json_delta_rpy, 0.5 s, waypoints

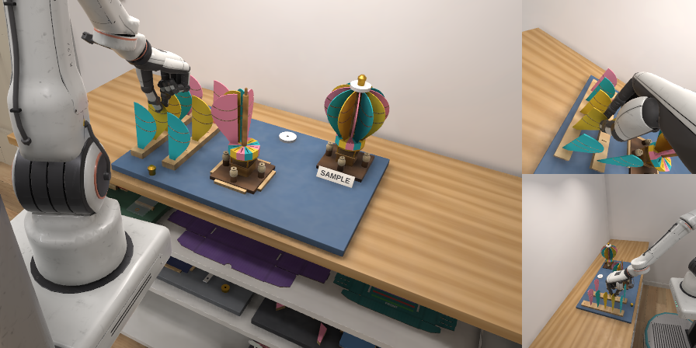R 587 116 1019, 8 2 -100, 97 -23 8, 0, tips 22 54 177, 23 79 179, 9 62 105, -14 57 93, -30 55 84. Base. Camera -405 -441 1613, 78 21 -59, 30 -95 5

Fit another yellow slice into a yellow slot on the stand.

{"arm": {"position": {"x": -0.2, "y": -0.3, "z": -0.8}, "rotation": {"roll": 0.1, "pitch": -0.2, "yaw": -0.1}, "thumb": {"thumb_x": 0.7, "thumb_y": 8.7, "thumb_z": -2.6}, "index": {"index_x": 1.5, "index_y": -10.3, "index_z": -3.4}, "middle": {"middle_x": 0.0, "middle_y": 0.0, "middle_z": -4.0}, "ring": {"ring_x": 0.0, "ring_y": 1.0, "ring_z": -3.0}, "little": {"little_x": 1.0, "little_y": 1.0, "little_z": -3.0}}, "base": {"forward": 0.5, "left": 0.6, "turn_left": 0.0}}
